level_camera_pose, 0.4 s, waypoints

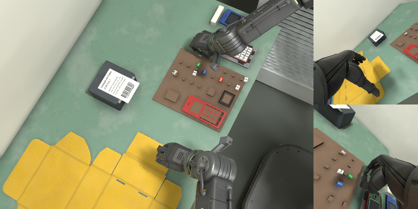R 39 1160 537, 2 100 0, -81 2 58, 0, tips 14 29 90, 16 48 91, 6 36 58, -8 34 52, -18 33 47. L -30 999 167, 0 100 0, 88 0 -48, 81, tips 13 10 103, 18 -89 104, 3 -90 105, -11 -90 102, -24 -88 86. Camera 2010, -9 95 30, 100 9 0
R510790384502600500419502558000t500500500i500500500m500500500r500500500l500500500 L493750292500600500588500452081t500500500i500500500m500500500r500500500l500500500

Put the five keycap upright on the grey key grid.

R536791388509600498416508554000t501502499i500498499
